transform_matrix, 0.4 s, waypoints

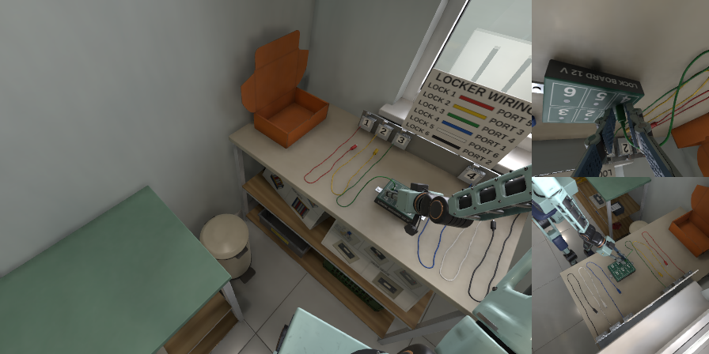R 619 13 840, 62 28 -73, -41 91 0, 21. Base. Camera -13 171 1540, 55 29 -78, 47 -88 0
matrix: -0.666 -0.408 0.624 0.619 -0.295 0.913 0.282 0.013 -0.685 0.003 -0.728 0.840; gripper: 0.021
base: 0.000 0.000 0.000

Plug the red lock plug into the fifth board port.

matrix: -0.666 -0.408 0.625 0.610 -0.295 0.913 0.282 0.009 -0.685 0.004 -0.728 0.849; gripper: 0.022
